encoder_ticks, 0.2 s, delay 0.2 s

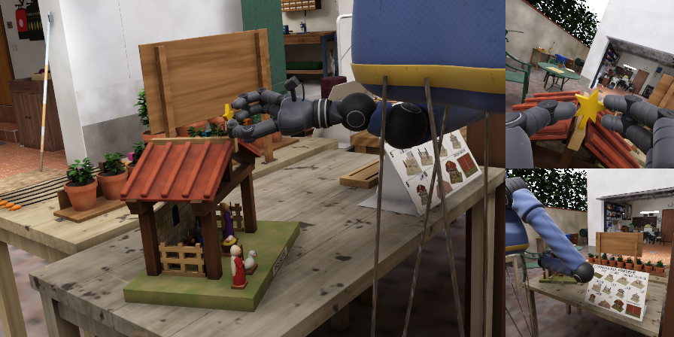R joints 22 39 -87 130 54 -21 83, 569 53 340, 85 52 -1, 50 -81 31, 35, tips 0 -30 159, 15 27 161, -15 27 161. Torso joints 912. Base. Camera -355 817 554, 73 -63 -26, -67 -73 -9
2294,2492,1061,3530,2661,1808,2996,35,0,-30,159,15,27,161,-15,27,161,912,0,0,2048

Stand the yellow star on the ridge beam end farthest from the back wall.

2252,2537,1035,3621,2705,1832,2921,68,0,-47,175,15,44,176,-15,44,176,913,0,0,2048
